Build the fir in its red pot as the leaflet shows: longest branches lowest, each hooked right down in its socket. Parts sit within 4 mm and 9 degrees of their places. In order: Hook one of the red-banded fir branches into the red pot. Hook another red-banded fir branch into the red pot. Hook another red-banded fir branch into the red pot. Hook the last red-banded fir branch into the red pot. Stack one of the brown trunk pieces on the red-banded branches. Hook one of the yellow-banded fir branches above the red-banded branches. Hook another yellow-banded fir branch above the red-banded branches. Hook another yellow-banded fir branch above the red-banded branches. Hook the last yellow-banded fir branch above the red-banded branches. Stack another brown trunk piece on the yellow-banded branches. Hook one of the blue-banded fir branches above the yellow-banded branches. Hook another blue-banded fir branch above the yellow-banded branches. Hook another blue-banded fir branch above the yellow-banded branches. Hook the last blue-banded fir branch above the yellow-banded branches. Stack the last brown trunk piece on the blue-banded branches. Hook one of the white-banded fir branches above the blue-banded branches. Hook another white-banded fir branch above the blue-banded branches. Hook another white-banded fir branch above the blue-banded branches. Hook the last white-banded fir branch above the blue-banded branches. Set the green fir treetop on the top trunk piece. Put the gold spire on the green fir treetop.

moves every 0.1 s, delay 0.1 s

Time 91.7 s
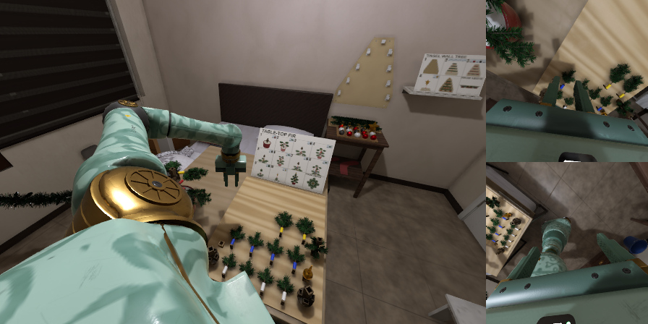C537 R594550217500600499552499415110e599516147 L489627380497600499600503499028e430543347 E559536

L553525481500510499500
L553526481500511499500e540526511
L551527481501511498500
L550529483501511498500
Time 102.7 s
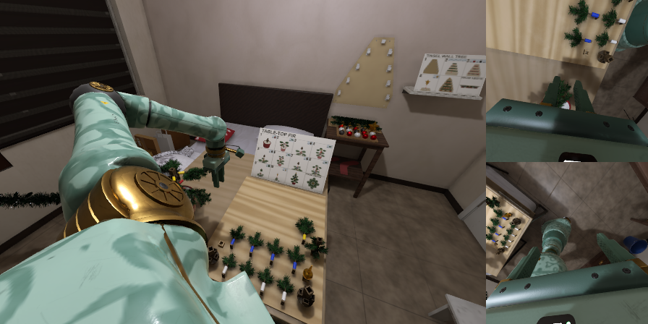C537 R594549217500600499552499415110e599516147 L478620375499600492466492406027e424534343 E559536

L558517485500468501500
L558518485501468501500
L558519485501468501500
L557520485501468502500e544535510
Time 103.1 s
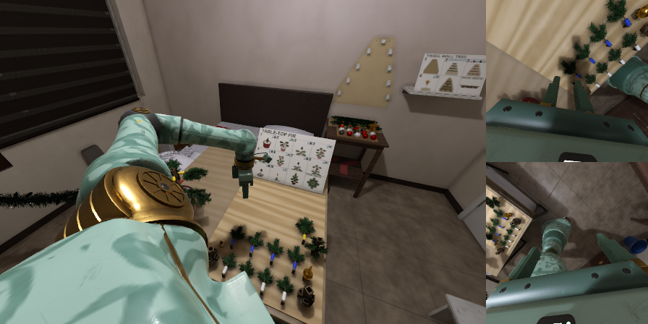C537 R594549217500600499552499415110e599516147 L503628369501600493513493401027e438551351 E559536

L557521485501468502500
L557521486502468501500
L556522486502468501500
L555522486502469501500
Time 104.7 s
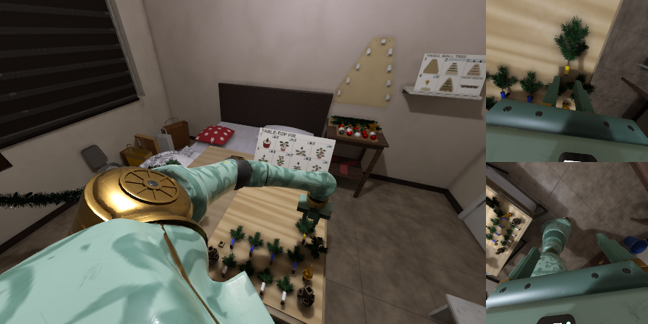C537 R594549217500600499552499415110e598516147 L562654354500600500592500462027e493580344 E559536

L500521501
L500527501501499499500
L500530500
L500529501
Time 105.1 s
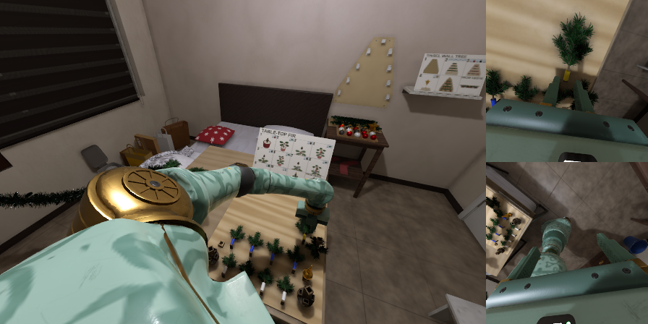C537 R594549217500600499552499415110e598516147 L562664355500600500593500463027e495583341 E559536

L500525500
L500519500
L500514500
L500511500
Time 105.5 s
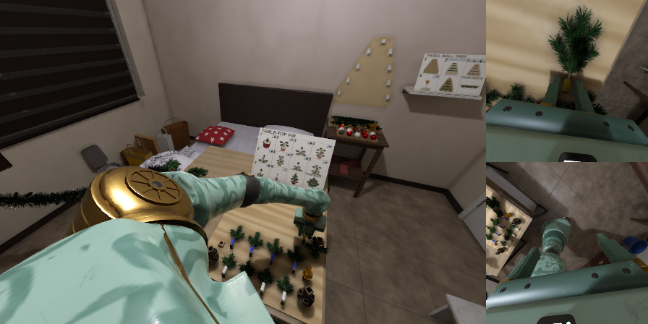C537 R594549217500600499552499415110e598516147 L562674355500600500593500463027e499588336 E559536

L500506500
hold
hold
L499499500500500500472
hold
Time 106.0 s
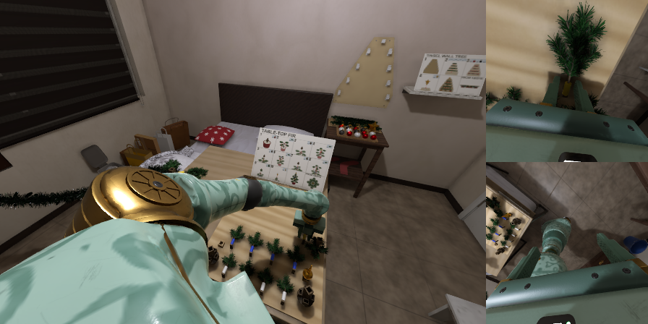C537 R594549217500600499552499415110e598516147 L562677355500600500593500463027e501589334 E559536

hold
L500500500
hold
hold
L500491500
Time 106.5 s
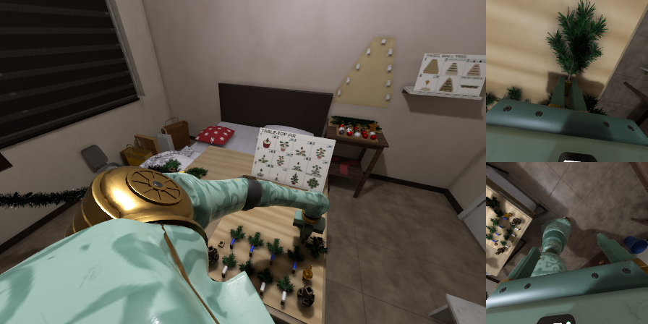C537 R594549217500600499552499415110e598516147 L562677355500600500593500463010e501589334 E559536

L499481500500499500500
L495467501500498500500
L489456502499495500500
L479448505499490501500e468475527
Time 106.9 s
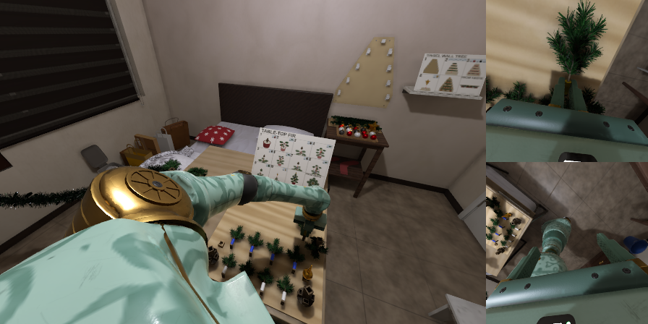C537 R594549217500600499552499415110e598516147 L561669355500600501593500464010e496586339 E559536

L470447507499485501500e462471527
L462449509499480501500
L457453510498476501500
L453457511498474501500
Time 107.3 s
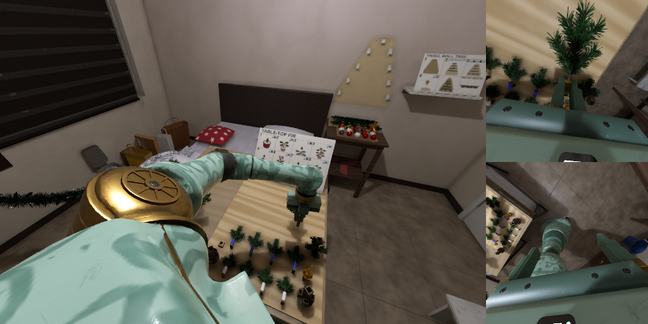C537 R594550217500600499552499415110e598516147 L550647358501600501599499485010e480575350 E559536

L451460512499474501500
L449462513499474501500
L447465514499474502500
L445468514499474502500
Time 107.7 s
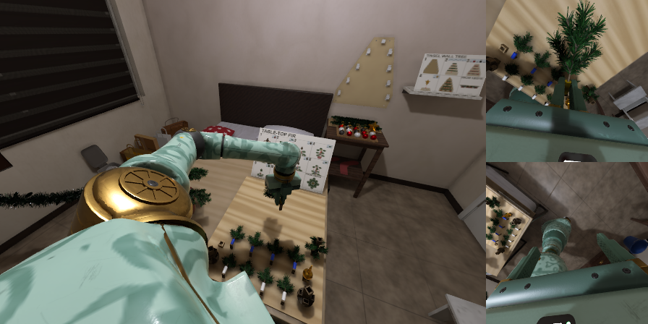C537 R594550217500600499552499415110e599516147 L530630363501600501597499523010e458562354 E559536

L444470514499473501500
L443471514499473500500
L442473515499474501500
L442476515499474501500
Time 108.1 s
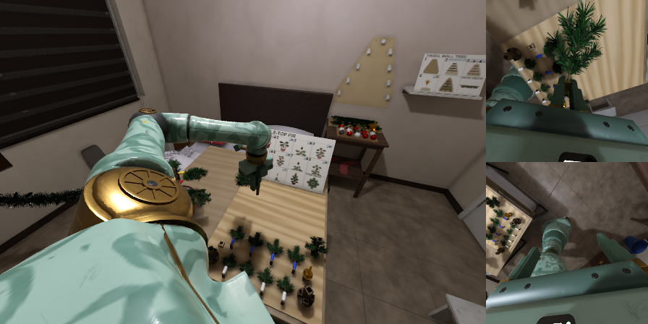C537 R594550217500600499552499415110e599516147 L506617369500600501581499558010e437548351 E559536

L442477515500474501500
L440479516500474501500
L440481516500474501500e468475471
L440482516500474500500e472480471
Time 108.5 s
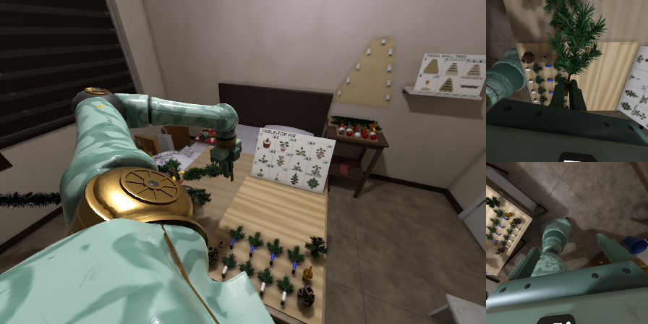C537 R594550217500600499552499415110e599516147 L481607375499600500554500584010e421534340 E559536

L439484516500474500500
L439487516500474501500
L439490516500474501500
L439493517501474501500e489492483
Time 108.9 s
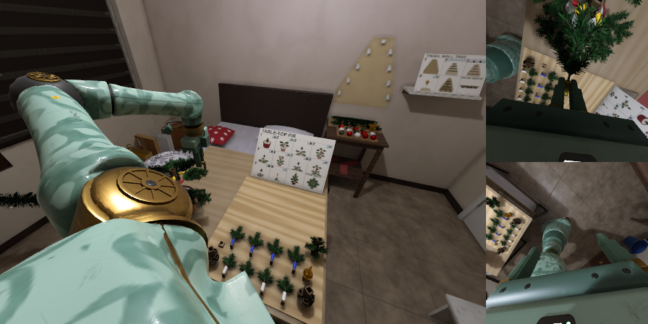C537 R594550217500600499552499415110e599516147 L455600382499600500518500598010e411525329 E559536

L438497517501475501500e491498487
L439504516500475501500e494502492
L442512515500476501500
L454521512501482501500
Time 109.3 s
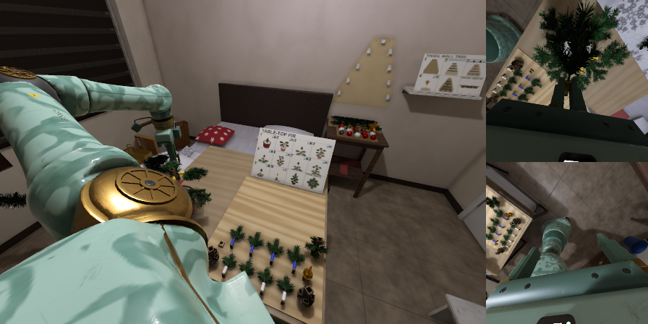C536 R594549217500600500552499415110e599516147 L429599389499600500479500598010e407524323 E559536

L467527509501488501500
L482524505501494501500
L494518502
L499509501
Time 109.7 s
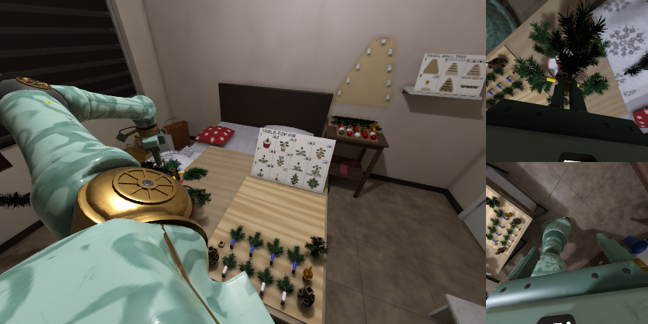C537 R594549217500600499552499415110e599516147 L413608392499600500460499592010e407528325 E559536

L500503500500500500500
L501500500
hold
hold
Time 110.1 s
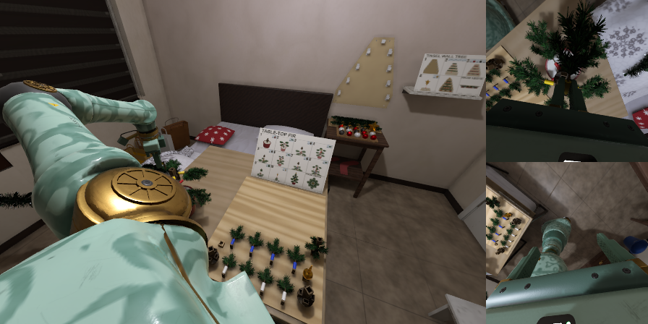C537 R594549217500600499552499415110e599516147 L413611393498600500460499592010e408529326 E559536

hold
L502507499500500502500
L503514498499500504500
L503520498499500504500
L502523499500500503500
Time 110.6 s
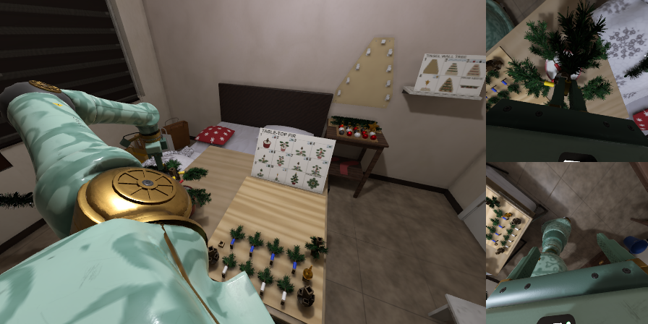C536 R594549217500600499552499415110e599516147 L414614392496600500460499592010e409529327 E559536

L501520499
L499515499e501508504
L499512500e501507503
L499511500e502506504
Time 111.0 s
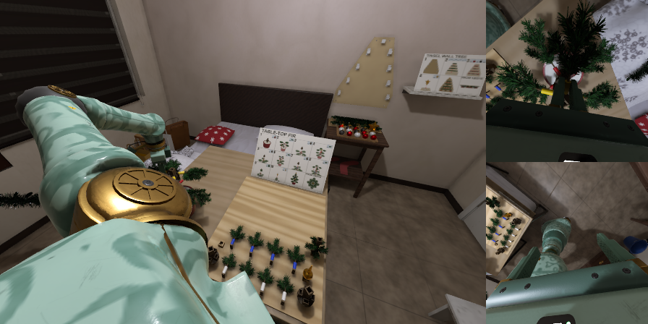C537 R594550217500600499552499415110e599516147 L414623392493600499460498592010e410532330 E559536

L499510499e502505504
L500508500e502504503
L500504500e501503502
hold
